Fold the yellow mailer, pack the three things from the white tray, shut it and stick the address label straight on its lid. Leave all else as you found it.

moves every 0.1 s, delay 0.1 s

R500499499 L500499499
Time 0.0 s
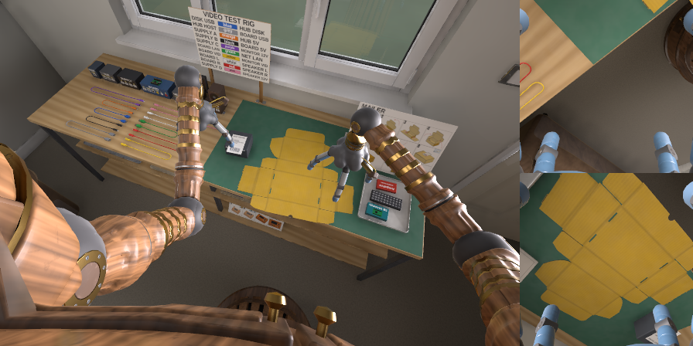C559 R578703375500600500404500527195t500390679i609500679m500609679r391500679e624638281 L448696412500600500596500473195t500610679i610500679m500390679r390500679e451659313

B500505497
B500517488
B500531478
B500541472
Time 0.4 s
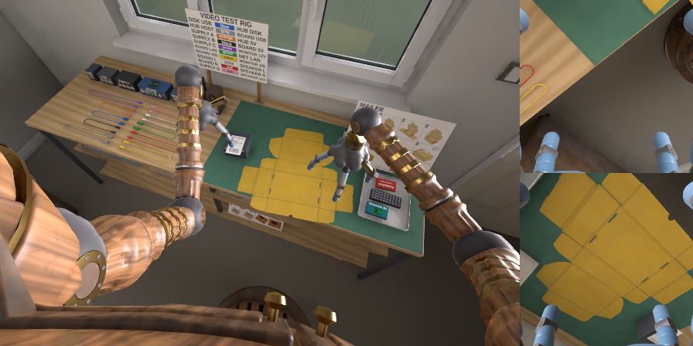C559 R577703376500600500404500527195t500390679i609500679m500609679r391500679e623638283 L447695413499600500596501473195t500610679i610500679m500390679r390500679e450659313

B501542473
B501535477
B500521486
hold
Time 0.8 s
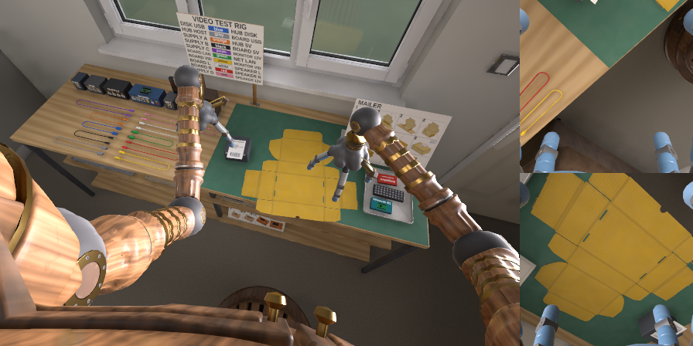C559 R579703375501600500404501527195t500390679i609500679m500609679r391500679e628638281 L449696412501600500596499473195t500610679i610500679m500390679r390500679e455659313

hold
hold
hold
hold
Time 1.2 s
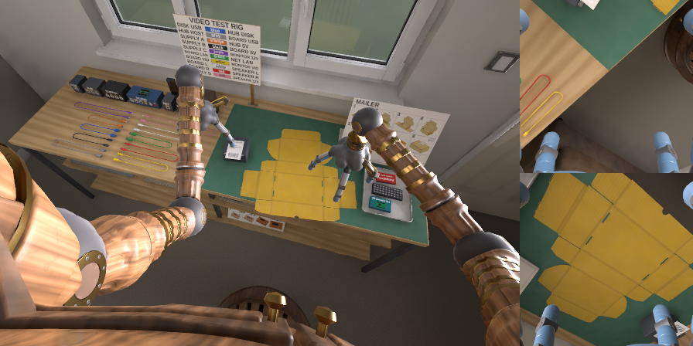C559 R578703376500600500404500527195t500390679i609500679m500609679r391500679e622638282 L448695412499600500596501473195t500610679i610500679m500390679r390500679e450659314

hold
hold
hold
hold
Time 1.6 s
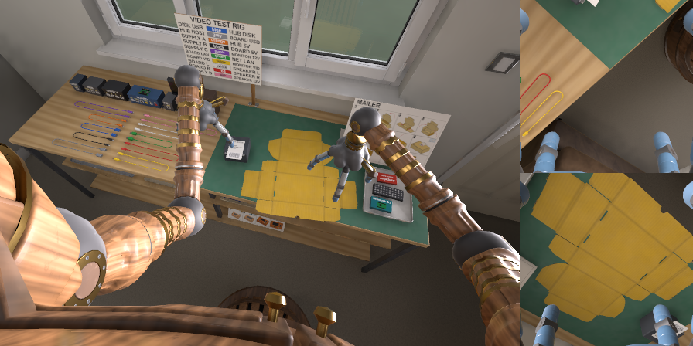C559 R578703375500600500404500527195t500390679i609500679m500609679r391500679e625638281 L448696412500600500596500473195t500610679i610500679m500390679r390500679e452659313

hold
hold
L502499500500501500500
L506499503501504499500
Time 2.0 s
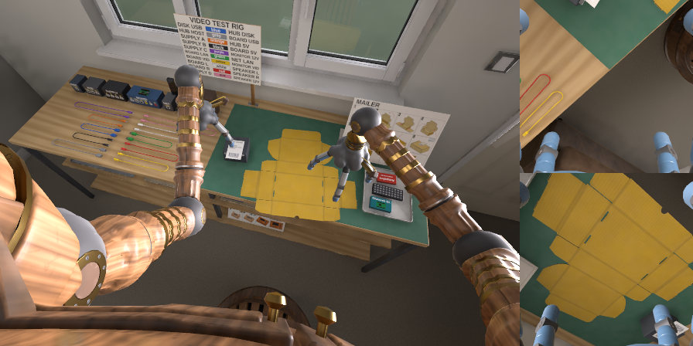C559 R578703376500600500404500527195t500390679i609500679m500609679r391500679e624638282 L448696412500600500596500473195t500610679i610500679m500390679r390500679e451659314

L511498506502507499500
L516497508502510499500e499495508
L522496510502513498500e498494511
L527495512503516497500e499494512
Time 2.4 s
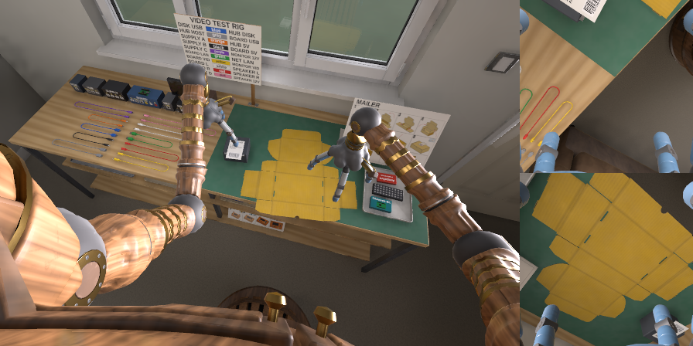C559 R578703375500600500404500527195t500390679i609500679m500609679r391500679e624638281 L454695416502600502592499461195t500610679i610500679m500390679r390500679e451658315

L531494514503518497500e500493513
L534495514504520497500e499492514
L538496513504522497500e499491513
L540495512504524497500e499490515
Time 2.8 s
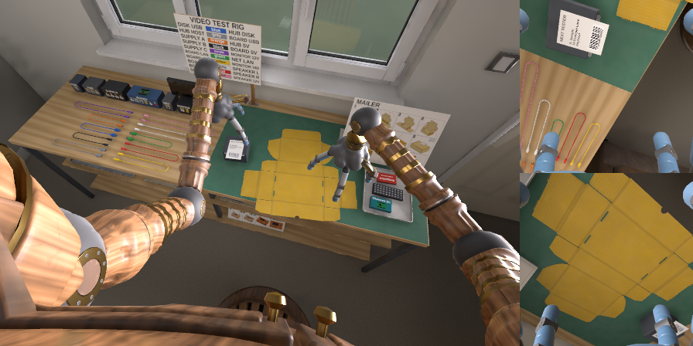C559 R578703375500600500404500527195t500390679i609500679m500609679r391500679e624638281 L467693422506600505580498440195t500610679i610500679m500390679r390500679e451656319

L541496510504526497500e498490515
L543498508504527497500e497490515
L542500505504527497500e496489516
L541502502503528497500e495488516
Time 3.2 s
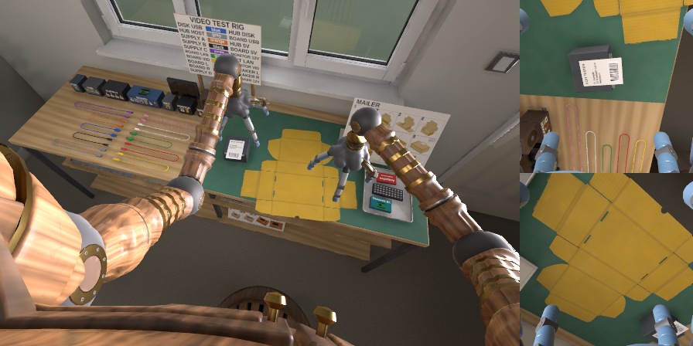C559 R578703375500600500404500527195t500390679i609500679m500609679r391500679e624638281 L488692427512599506546500411195t500610679i610500679m500390679r390500679e450652325

L539504500503528497500e495487516
L536506498503528497500e495487516
L531509495502528498500e494488515
L527512492501527498500e494488515
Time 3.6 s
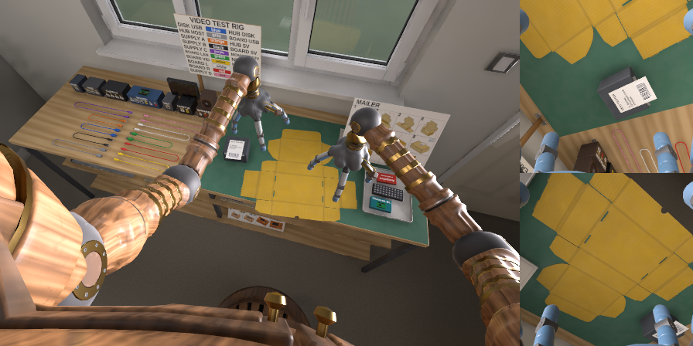C559 R578703375500600500404500527195t500390679i609500679m500609679r391500679e624638281 L505695427516599504504503400195t500610679i610500679m500390679r390500679e448647331

L522514491501526498500e493487515
L517516490500525498500e492486514
L511518489500523499500e492487514
L507519489499521499500e493487513
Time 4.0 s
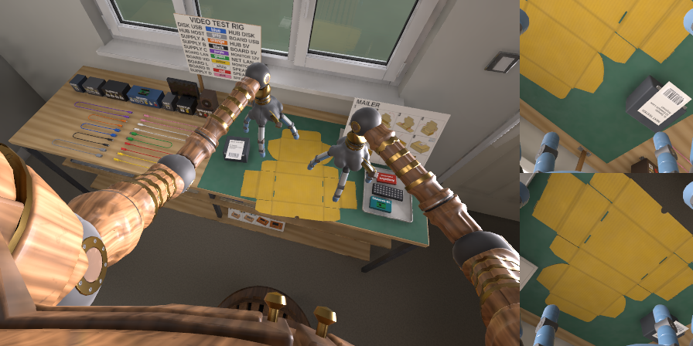C559 R578703375500600500404500527195t500390679i609500679m500609679r391500679e624638281 L514702423518598497465504406195t500610679i610500679m500390679r390500679e444642337

L502519489499519499500e493488512
L498518489499517499500e493488511
L495519490498516499500e494489510
L492517491498514499500e496489510
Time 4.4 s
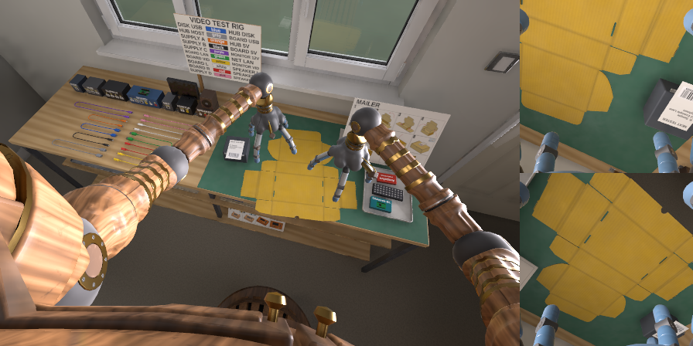C559 R578703375500600500404500527195t500390679i609500679m500609679r391500679e624638281 L515711418516598491440503420195t500610679i610500679m500390679r390500679e440638341

L490516492498512500500e496490509
L490514493499510500500e497490509
L490513494499509500500e498492507
L490510495499507500500e499492507
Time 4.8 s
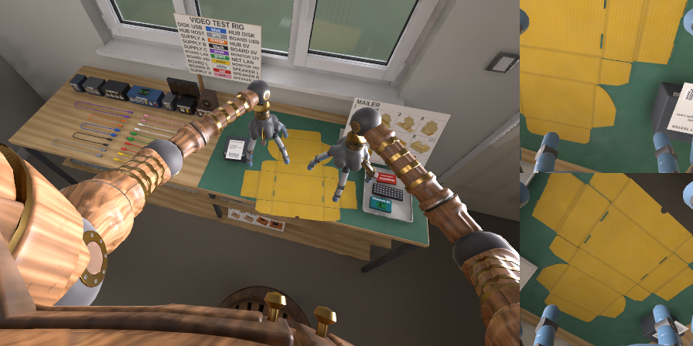C559 R578703375500600500404500527195t500390679i609500679m500609679r391500679e624638281 L511719415514598486426501433195t500610679i610500679m500390679r390500679e437635343

L492508495499505500500e500494506
L493505496499504500500e502495505
L495503497e503496504
L498501498500501500500
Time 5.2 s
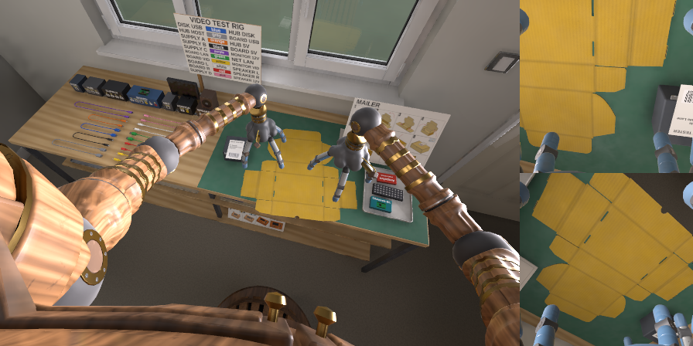C559 R578703375500600500404500527195t500390679i609500679m500609679r391500679e624638281 L508722414513598484421500438195t500610679i610500679m500390679r390500679e434633345

hold
hold
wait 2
L499499499
L498498498
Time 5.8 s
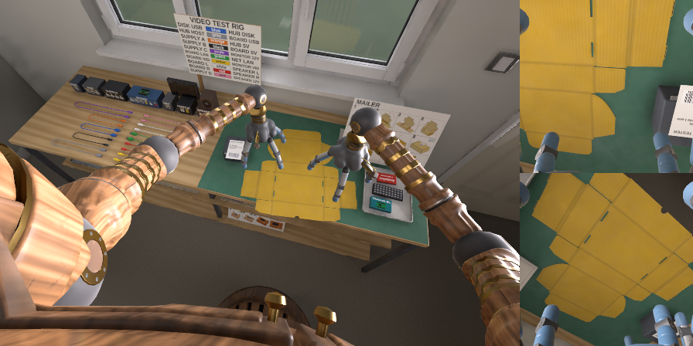C559 R578703375500600500404500527195t500390679i609500679m500609679r391500679e624638281 L507723414513598483421500439195t500610679i610500679m500390679r390500679e434633345

hold
hold
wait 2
L500498499
Re500501504 Le503500504
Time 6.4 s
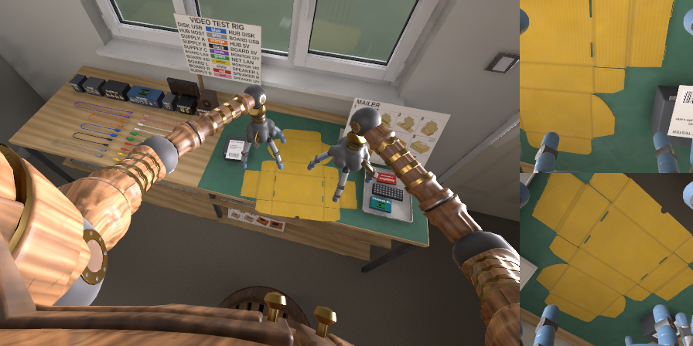C559 R578703375500600500404500527195t500390679i609500679m500609679r391500679e624638281 L507723414513598484421500439195t500610679i610500679m500390679r390500679e434633345

hold
R499498499e500504505 Le502503503
Re500504505 Le502505503
Re501506505 Le502506503
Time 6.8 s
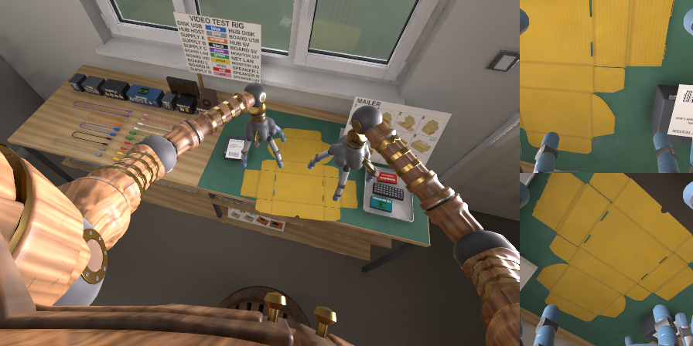C559 R578701375500600500404500527195t500390679i609500679m500609679r391500679e624637282 L507720414513598484421500439195t500610679i610500679m500390679r390500679e433632345

Re501505505 Le501506504
Re501507505 Le501507504
Re502508506 Le501508504
Re502508506 Le500509505
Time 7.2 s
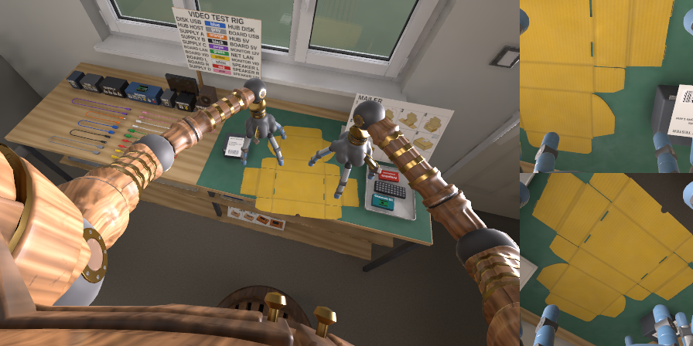C559 R578696375500600500404500527195t500390679i609500679m500609679r391500679e625636282 L507715414513598484421500439195t500610679i610500679m500390679r390500679e432631345

Re502509506 Le500510505
R500499499e502510507 L500498498e501510505
Re502510507 Le500511505
Re502511507 Le500511505
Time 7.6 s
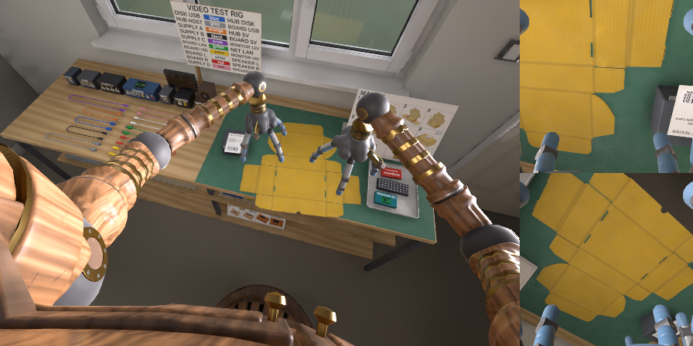C559 R578689375500600500404500527195t500390679i609500679m500609679r391500679e627633284 L507708414513598484421500439195t500610679i610500679m500390679r390500679e430630346

Re502511508 L499499499e501512506
Re502512508 Le501512506
Re502512508 Le501513506
Re502511508 Le501513506
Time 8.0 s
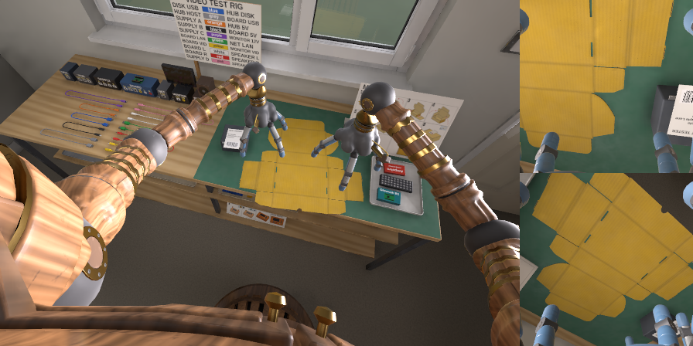C559 R578681375500600500404500527195t500390679i609500679m500609679r391500679e628631286 L507700414513598484421500439195t500610679i610500679m500390679r390500679e428627347

Re502511508 Le501512506
Re501511508 Le501511507
Re501511508 Le502511507
Re501511508 Le502512506
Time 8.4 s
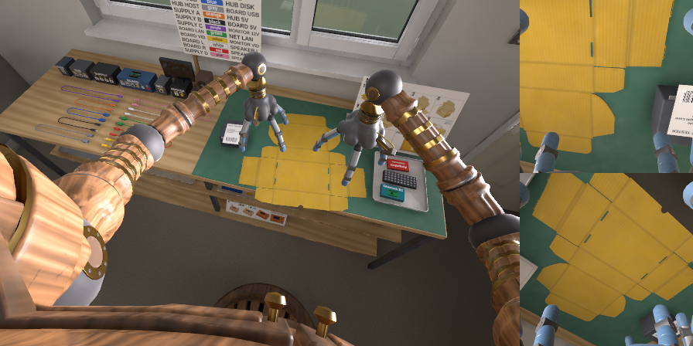C559 R578672375500600500404500527195t500390679i609500679m500609679r391500679e629627288 L507691414513598484421500439195t500610679i610500679m500390679r390500679e426625349

Re502510508 Le502512506
Re502510508 Le502511507
Re501511509 Le502511507
Re501511509 Le502511507
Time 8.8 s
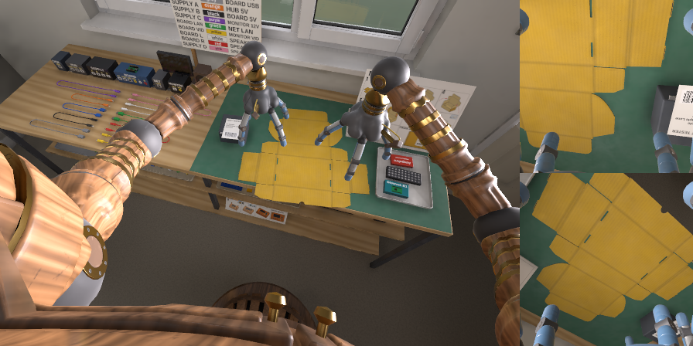C559 R578663375500600500404500527195t500390679i609500679m500609679r391500679e630624290 L507682414513598484421500439195t500610679i610500679m500390679r390500679e425622351

Re501511509 Le502511507
Re501510509 Le502512507
Re503509509 Le503512507
Re504506509 Le503512507
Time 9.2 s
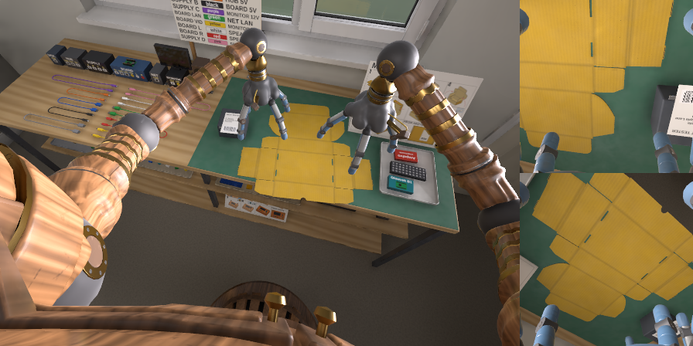C559 R578654375500600500404500527195t500390679i609500679m500609679r391500679e631620293 L507673414513598484421500439195t500610679i610500679m500390679r390500679e424619353

Re506503509 Le503511507
Re507501509 Le503511507
Re506502508 Le503511507
Re505502508 Le503510507
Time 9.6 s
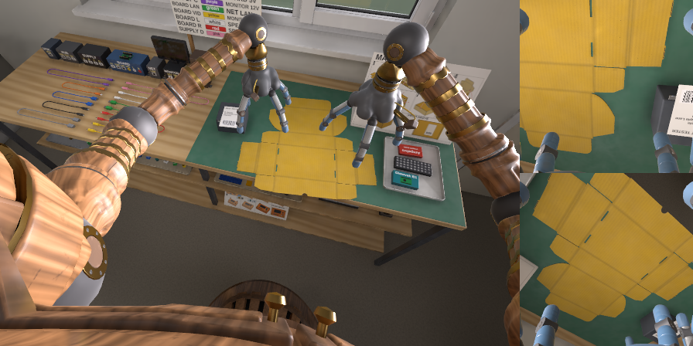C559 R578645375500600500404500527195t500390679i609500679m500609679r391500679e634614297 L507665414513598484421500439195t500610679i610500679m500390679r390500679e424617355

Re505502508 Le503510506
Re504503507 Le504510506
Re504503507 L500500499e504509506
R500500499e503502506 Le503508506
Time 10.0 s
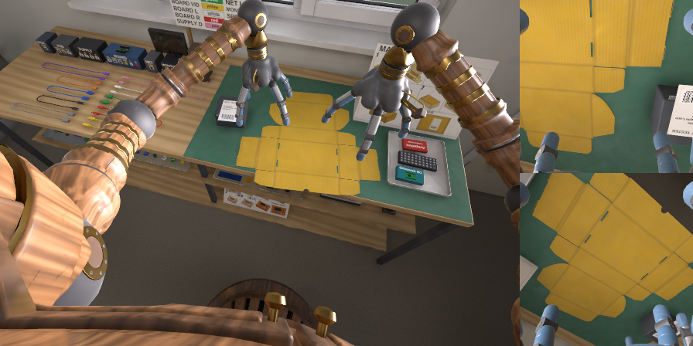C559 R578636376500600500404500527195t500390679i609500679m500609679r391500679e637605299 L507655414513598484421500439195t500610679i610500679m500390679r390500679e423612357

Re503501505 Le503506505
Re502501504 Le503505504
Re501501504 Le503505504
Re501501504 Le503505503
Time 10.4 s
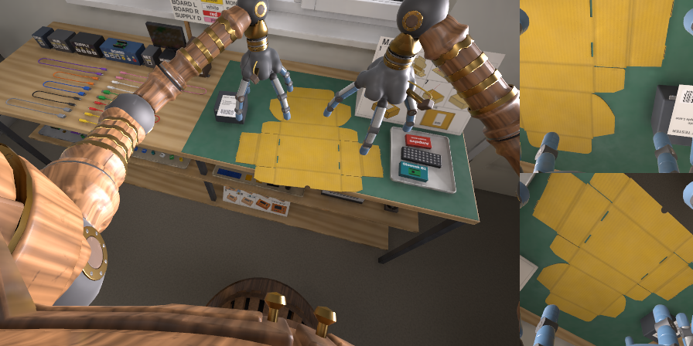C559 R578630376500600500404500527195t500390679i609500679m500609679r391500679e639600301 L507649414513598484421500439195t500610679i610500679m500390679r390500679e423610358

Re501501503 Le504504503
R500500499
Re500501502 L499500499e503501503
Le503501503
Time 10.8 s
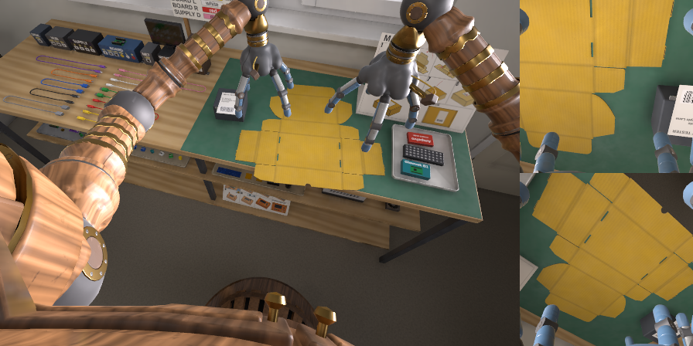C559 R578626376500600500404500527195t500390679i609500679m500609679r391500679e639597302 L507646414513598484421500439195t500610679i610500679m500390679r390500679e424608359

hold
L500499499
hold
hold
R505513508498507501500t500503500i497500500m500497500r503500500e503492501 L503508495t500497500i497500500m500503500r503500500e499498501
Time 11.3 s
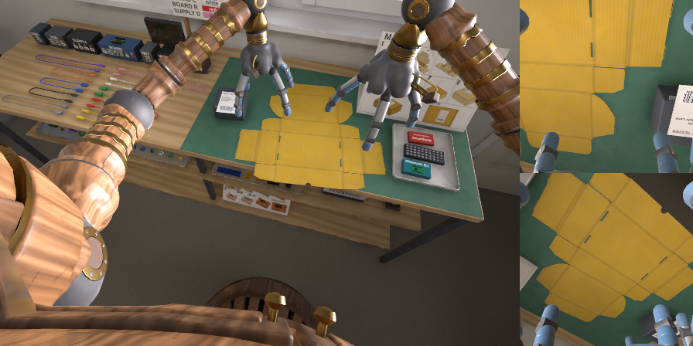C559 R578625376500600500404500527195t500390679i609500679m500609679r391500679e640596302 L507645414513598484421500439195t500610679i610500679m500390679r390500679e424608360

R510525517496514503500t500509500i491500500m500491500r509500500e506485501 L505516492t500491500i491500500m500509500r509500500e495496501
R512530520495517503500t500512500i488500500m500488500r512500500e505483502 L506518491t500488500i488500500m500512500r512500500e494495501
R512529520496518503500t500510500i489500500m500489500r511500500e503482504 L507518491t500490500i489500500m500511500r511500500e495495501
R512529520496518503500t500507500i489500500m500489500r511500500e501483505 L505518492t500492500i489500500m500511500r511500500e495494502
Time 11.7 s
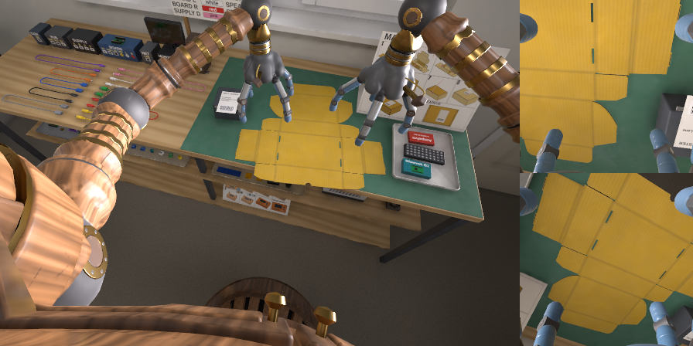C559 R582636383496600494411500546179t500401679i599500679m500599679r401500679e641591303 L509651411512598484421500439179t500599679i599500679m500401679r401500679e421607359

R513528520496517504500t500505500i489500500m500489500r511500500e496492507 L504518492t500495500i489500500m500511500r511500500e496494502
R512528521497517504500t500505500i489500500m500489500r511500500e491505507 L504519493t500495500i489500500m500511500r511500500e500501500
R511530520497517503500t500506500i489500500m500489500r511500500e487513508 L503520495t500494500i489500500m500511500r511500500e503508497
R510532517497515502500t500507500i496500500m500496500r504500500e486516508 L502520496t500493500i496500500m500504500r504500500e504510496
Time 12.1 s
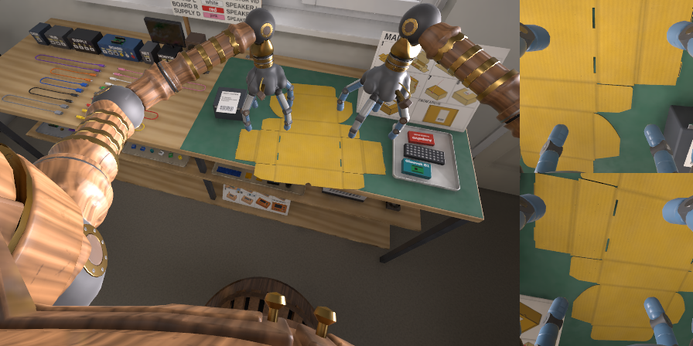C559 R587649392489599489426499568159t500408679i586500679m500586679r414500679e640587305 L512660408512598484421500439159t500592679i587500679m500413679r413500679e419605360

R508534513498512502500t500508500i496500500m500496500r504500500e487516506 L501520497t500492500i496500500m500504500r504500500
R504536507499508501500t500509500i497500500m500497500r503500500e488518504 L501520497t500491500i497500500m500503500r503500500
R501537502500505500500t500503500i489500500m500489500r511500500e490518502 L501520497t500497500i489500500m500511500r511500500
R498538499t500498500i499500500m500499500r501500500e491518500 L501521497t500502500i499500500m500501500r501500500
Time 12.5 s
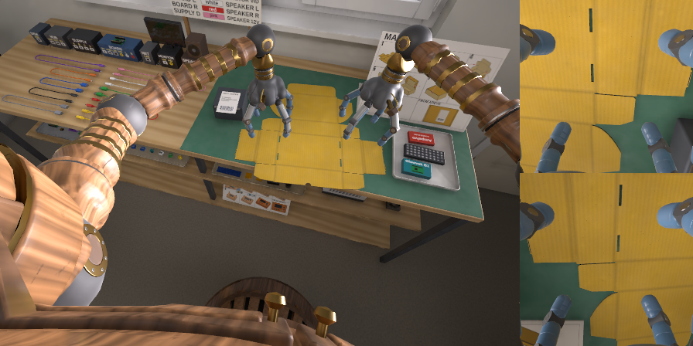C559 R590664397484598487438501578143t500418679i581500679m500581679r419500679e635594307 L512669407513598483421500439143t500582679i581500679m500419679r419500679e419609357

R497534497t500502500i501500500m500501500r499500500 L500519498t500498500i501500500m500499500r499500500
R498521497 L500511498i503500500m500497500r497500500
hold
R499499499
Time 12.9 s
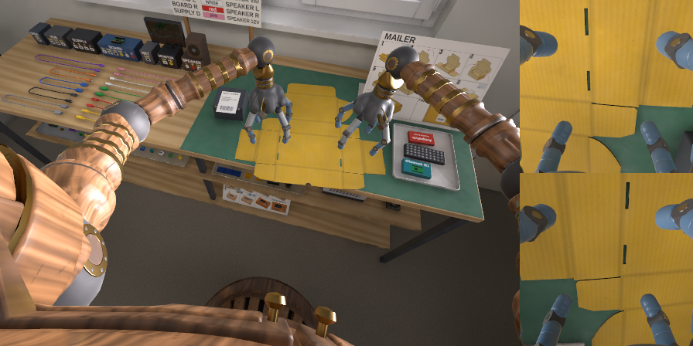C559 R589676397484598487439500579140t500420679i580500679m500580679r420500679e633601306 L512676407513598483421500439140t500580679i579500679m500421679r421500679e420613356

hold
hold
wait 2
R499498499
hold
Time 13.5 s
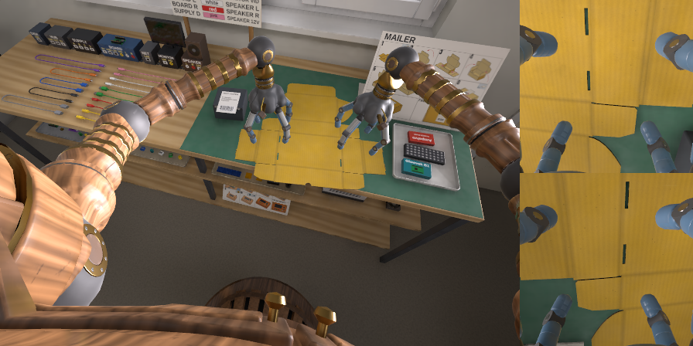C559 R589676397484598487439500579140t500420679i580500679m500580679r420500679e633601306 L512676407513598483421500439139t500580679i579500679m500421679r421500679e420613356

hold
hold
R500510499 L500510499
R500520498 L500520499
R499520498 L500520499
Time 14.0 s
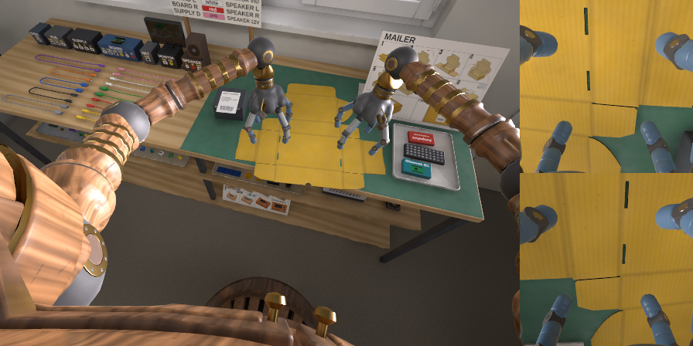C559 R589678397484598488439500579140t500420679i580500679m500580679r420500679e633601306 L513678407513598484421500439139t500580679i579500679m500421679r421500679e420614356

R500513499 L500514499
R499508499 L500508498
R498504498 L501504498
R497504496 L502504496r499500500
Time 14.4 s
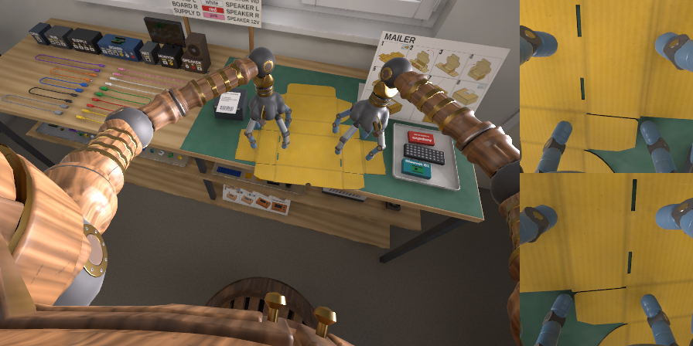C559 R589684397484598488439500579140t500420679i580500679m500580679r420500679e631605306 L513684407512598484421500439139t500579679i579500679m500421679r421500679e421617354

R495503495499500501500 L502503494
R491503491499501502500e500502499 L497503492498501499500
R487503485498502502500r504500501 L492503491498503499500
R485503477498505502500r509500501 L490503490498505499500
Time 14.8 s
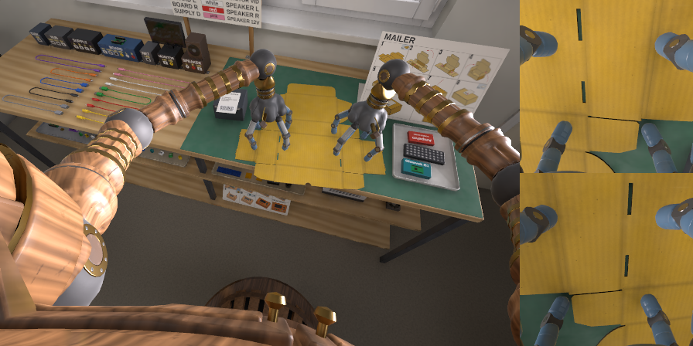C559 R587684396485598489440500580140t500420679i580500679m500580679r413500678e632605305 L513685406512598485420500440139t500579679i579500679m500421679r418498678e420617354

R487503471498507502500r512499501 L491503489497506499500r503505502e495500499
R491502470498508503500r513497502 L495502491497507499500r504506502
R494502474497507503500r512496501 L498502493497506499500
R496502484497505502500r510496501 L499503495497503499500r506507502
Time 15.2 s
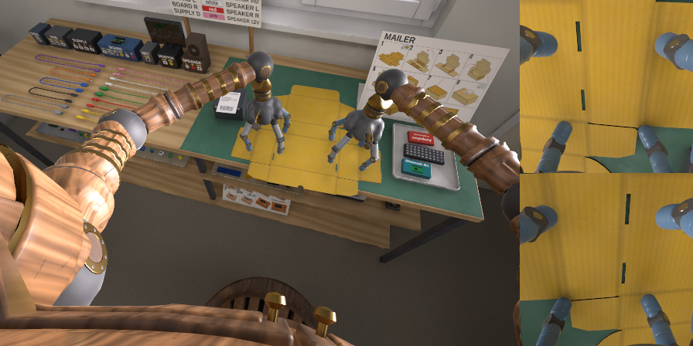C559 R582684386484598492447499585140t500421679i580500679m500580679r417503678e637610297 L510684403510598485414501448139t500579679i579500679m500421679r417494678e417617353

R498502493r509495501 Lr507508502
R501498498r507495501 L498499499r508509501
R503492500 L497494501r509510501
R503483501r502497500 L497484502r506507500
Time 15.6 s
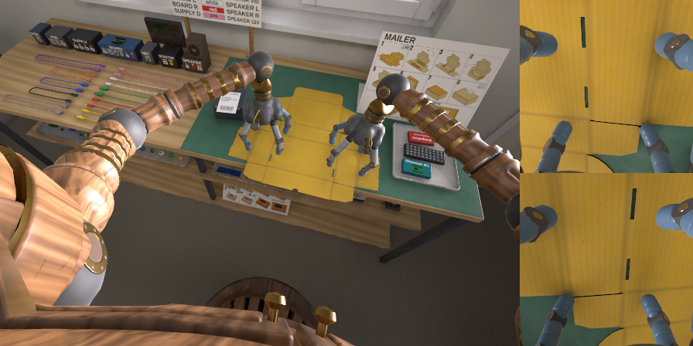C559 R582684382484598491450500587140t500420679i580500679m500580679r425500679e638611294 L509684403510598484413501451139t500579679i579500679m500421679r419499680e417616353

R502474500r496501500e503486506 L498474500r503502500
R501469499r494502500e504483507 L499468499r498497500
R500468499 L500469500r496495499
R500480499r496501500 L500481499r496495499
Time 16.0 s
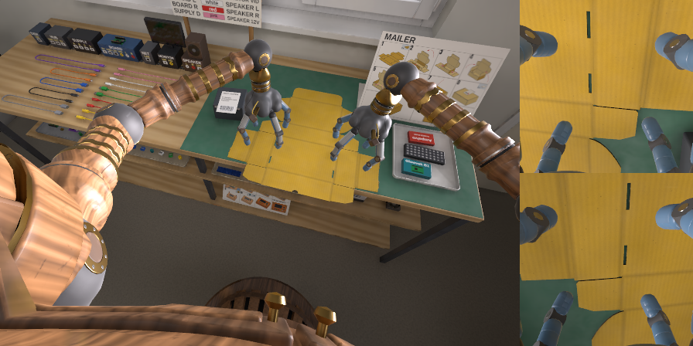C559 R583674383482598490451500587140t500420679i580500679m500580679r424499680e641606295 L508675403511598482413500450139t500579679i579500679m500421679r425505680e416613355

L500494499
hold
hold
hold
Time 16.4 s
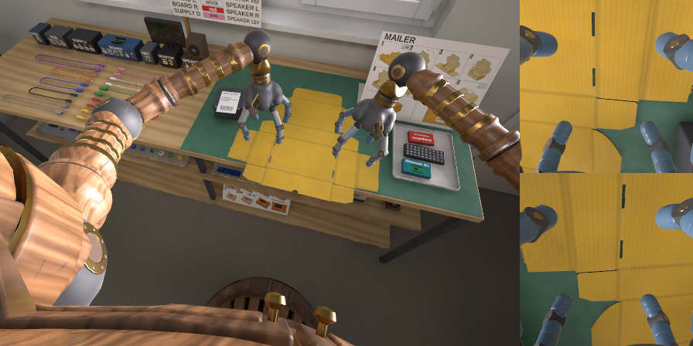C559 R583670383482598490451500587140t500420679i580500679m500580679r421500680e641604296 L509670403511598482413500450139t500579679i579500679m500421679r421500679e416611356

hold
R505499494504495503500t500506500i495500500m500495500r504500500 L505500494501500500500t500495500i495500500m500505500r506500500
R511499489509491506500t500511500i490500500m500490500r510500500 L512501490502500499500t500489500i489500500m500511500r511500500
R514499486510490508500t500511500i489500500m500489500 L515502488502500498500t500489500i489500500m500512500r512500500e505503500
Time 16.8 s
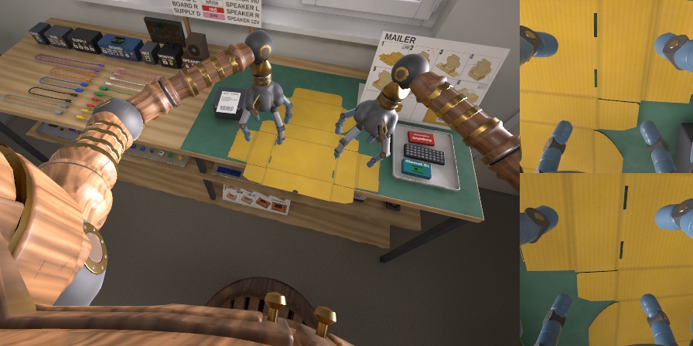C559 R584670381480598493446495584135t500423679i578500679m500578679r422500680e643605293 L510670402511598483413501450135t500577679i577500679m500423679r423500679e416611355

R514499486510489508500t500510500i489500500m500489500r511500500 L514502488502500498500t500490500i488500500m500512500r512500500
R513499487510489507500t500511500i488500500m500488500r511500500 L513502489502500498500t500489500i488500500m500512500r512500500
R513499488510490507500t500511500i488500500m500488500r512500500 L514502489502500498500t500488500i488500500m500512500r512500500
R513500488509490508500t500512500i488500500m500488500r512500500 L514502489502500498500t500488500i488500500m500512500r512500500
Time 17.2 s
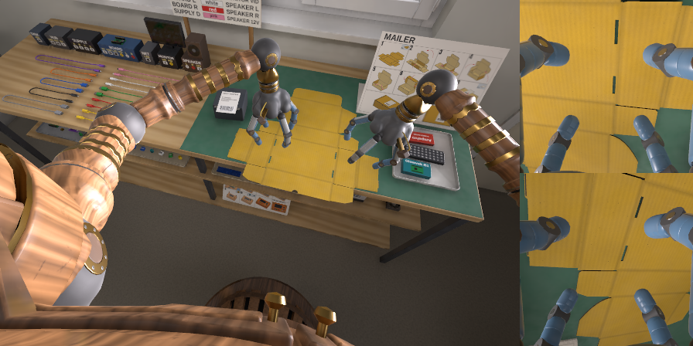C559 R590669376469595504435476572107t500437679i564500679m500564679r435500680e649611279 L517671397513598486413505450106t500563679i563500679m500437679r438500679e417614355

R513499488509489508500t500511499i487500499m500487499r513500499e507510473 L513502489502500498500t500496500i497500500m500503500r502500500
R513499488510489507500t500506499i494500499m500494499r506500499 L513502489502500498500t500492498i488500497m500512497r512500497
R513499487510490507500t500504500i494500500m500494500r506500500 L513502489502500499500t500497500i497500500m500503500r502500500
R513500487509490507500t500505499i494500499m500494499r507500498 L514502488502500499500t500495500i495500500m500505500r504500500
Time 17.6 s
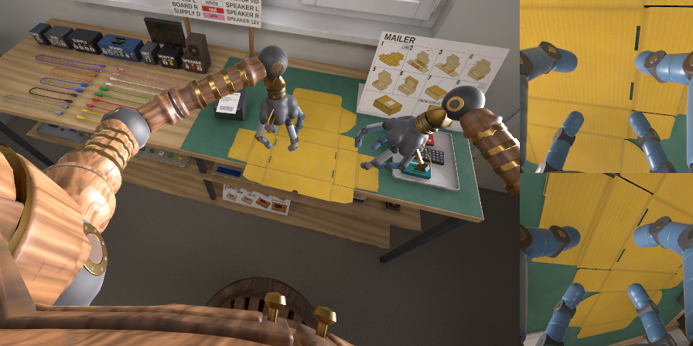C559 R595669372457590512428458555084t500449679i552500679m500552679r447500679e653617265 L523673393516598489413508451085t500553678i552500678m500448678r448500678e419616354

R513500488509489507500t500501500i499500500m500499500r502500500 L513502489502500498500t500495499i493500499m500507499r506500499
R513500489509489507500t500504499i494500499m500494499r506500499 L512503490502500498500t500484495i477500493m500523493r522500493
R512500489509490507500t500498501i501500501m500501501r499500501 L513503489502500498500t500498500i497500500m500503500r502500500e505503500
R511503489509490507500 L512505489502500498500t500504501i506500502m500494502r495500502
